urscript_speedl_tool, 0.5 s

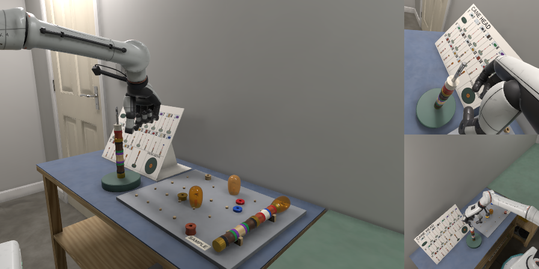R -237 230 961, -12 99 -2, 7 3 100, 22, tips 24 36 155, 24 97 156, 9 62 105, -14 58 93, -31 55 84. Base. Camera 429, 0 24 97, 100 0 0

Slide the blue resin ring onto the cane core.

speedl(in_tool([-0.243, -0.110, 0.050, -0.07, 0.01, 0.55]), a=5)
rq_move(213)
set_thumb([0.000, 0.000, 0.000])
set_index([0.000, 0.000, 0.000])
set_middle([0.000, 0.000, 0.000])
set_ring([0.000, 0.000, 0.000])
set_little([0.000, 0.000, 0.000])
set_base([0.000, 0.000, 0.000])
